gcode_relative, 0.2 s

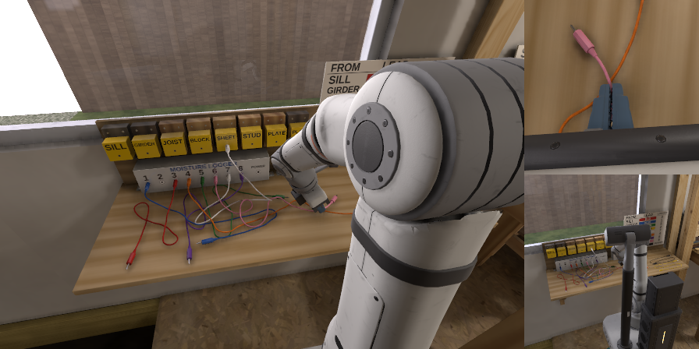R 452 -101 24, 9 -49 -87, -98 -19 0, 2. Base. Head -9 38. Camera 8 137 512, 78 -12 -61, -15 -99 0

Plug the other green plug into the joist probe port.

G91 G1 X-13.5 Y-1.0 Z-2.3 A-0.1 B-0.3 C-3.7 S0.0
